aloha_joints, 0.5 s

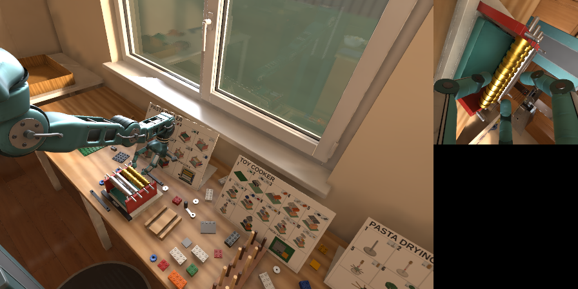R joints -15 49 26 3 -91 -167, 430 131 125, -84 -3 -55, -55 -1 84, 49, tips 0 -33 153, 29 17 153, -28 16 152. Torso joints 687. Base. Camera 33 -530 918, 63 44 -64, 63 -77 10
[-0.266, 0.853, 0.450, 0.059, -1.592, -2.912, 0.33, 0.000, -0.033, 0.153, 0.029, 0.017, 0.153, -0.028, 0.016, 0.152, 0.687, 0.000, 0.000, 0.000]

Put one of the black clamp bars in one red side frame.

[-0.317, 0.607, 1.128, 0.032, -1.886, -2.844, 0.33, 0.000, -0.033, 0.153, 0.028, 0.017, 0.153, -0.028, 0.017, 0.152, 0.687, 0.000, 0.000, 0.000]
